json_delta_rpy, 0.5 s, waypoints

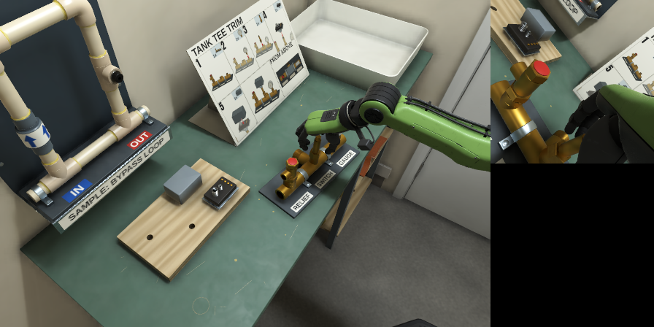R 593 -212 102, 3 -18 -98, 99 12 1, 41, tips 15 19 125, 24 75 126, 6 75 125, -10 40 66. Base. Camera 446 409 773, 32 -56 -77, -87 -48 -1

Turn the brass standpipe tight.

{"arm": {"position": {"x": 0.6, "y": -0.1, "z": -17.9}, "rotation": {"roll": -0.1, "pitch": 0.0, "yaw": -0.1}, "grip": 0.31, "thumb": {"thumb_x": 0.0, "thumb_y": 6.0, "thumb_z": 0.0}, "index": {"index_x": 0.0, "index_y": -7.0, "index_z": 0.0}, "middle": {"middle_x": 0.0, "middle_y": -4.0, "middle_z": 1.0}, "ring": {"ring_x": -0.3, "ring_y": 0.5, "ring_z": -0.5}}}
